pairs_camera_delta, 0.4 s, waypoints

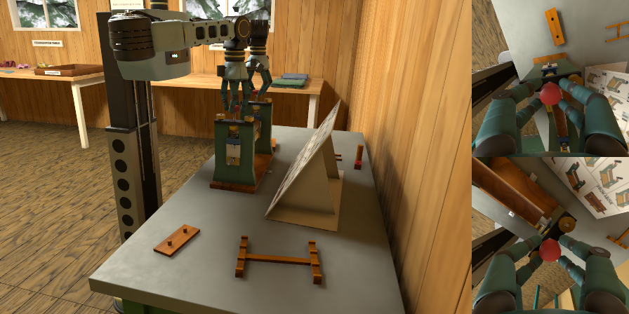R -4 -151 993, -1 94 35, 38 33 -86, 25, tips 18 -20 131, 19 21 131, -19 20 131, -19 -20 131. L 81 -254 1263, -1 93 36, 89 17 -43, 24, tips 18 20 131, 19 -20 131, -19 -20 131, -19 20 131. Base. Camera 481, 1 -93 -36

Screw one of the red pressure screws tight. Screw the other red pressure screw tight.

R: rotation rx=+0.0 ry=+1.5 rz=+0.6 grip=-9 thumb thumb_x=+0 thumb_y=+5 thumb_z=+0 index index_x=+0 index_y=-4 index_z=+1 middle middle_x=+0 middle_y=-4 middle_z=+1 ring ring_x=+0 ring_y=+5 ring_z=+0 | L: position x=+0 y=+0 z=+0 rotation rx=+0.3 ry=+1.2 rz=+0.3 grip=-10 thumb thumb_x=+0 thumb_y=-5 thumb_z=+0 index index_x=+0 index_y=+5 index_z=+0 middle middle_x=+0 middle_y=+5 middle_z=+0 ring ring_x=+0 ring_y=-5 ring_z=+0 | base forward=-1 left=+0 turn_left=+0.0
